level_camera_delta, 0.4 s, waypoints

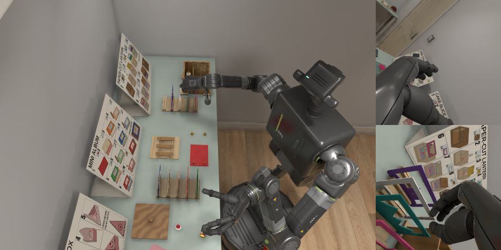R 18 1247 1214, -9 80 59, -100 -9 -3, 6, tips 15 37 124, 24 57 125, 6 57 125, -10 41 66, -22 39 59. L 67 897 374, -100 0 3, 3 5 100, 96, tips 15 12 123, 21 -106 124, 4 -106 125, -13 -107 122, -28 -104 102. Base. Camera 1393, 1 79 61, 100 -1 0

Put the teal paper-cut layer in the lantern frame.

R500509499500500500501t500500500i500500500m500500500l500500500 L501500501500500500500i500500500m500500500 B500500500
